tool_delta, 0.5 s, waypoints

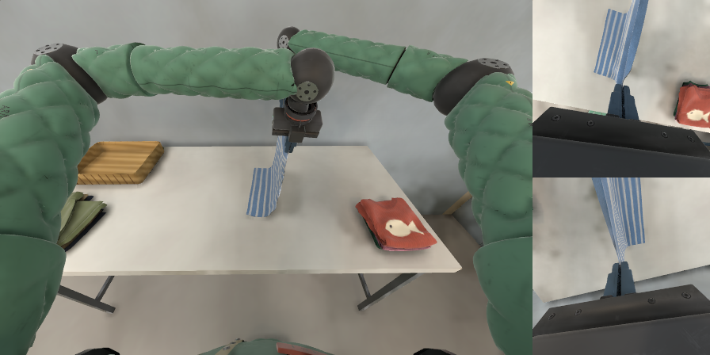R 68 280 731, -6 99 -11, -100 -6 1, 3. L 65 281 431, -6 94 34, 100 7 -1, 2. Base. Head 0 42. Camera 1432, 0 68 73, 100 0 0

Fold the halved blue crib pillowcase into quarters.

R495440541496501500502 L485561539503497501498 B500500500
